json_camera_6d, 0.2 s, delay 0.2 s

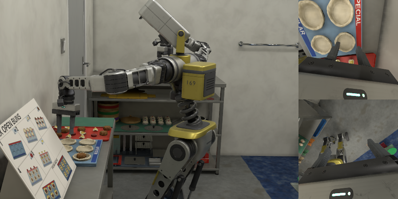R 91 -191 2280, -3 98 21, 52 -17 84, 110. L -364 136 1691, -6 99 11, -95 -9 30, 49. Camera 1429, 3 -98 -21
{"right": {"position": [0.091, -0.191, 2.280], "rotation": [-0.851, -0.133, 0.507, 0.524, -0.166, 0.836], "gripper": 0.110}, "left": {"position": [-0.364, 0.136, 1.691], "rotation": [-0.306, 0.084, -0.948, -0.950, -0.087, 0.299], "gripper": 0.049}}

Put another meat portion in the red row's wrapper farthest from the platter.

{"right": {"position": [0.090, -0.191, 2.280], "rotation": [-0.851, -0.133, 0.508, 0.524, -0.165, 0.836], "gripper": 0.110}, "left": {"position": [-0.410, 0.117, 1.771], "rotation": [-0.305, 0.035, -0.952, -0.950, -0.089, 0.301], "gripper": 0.049}}
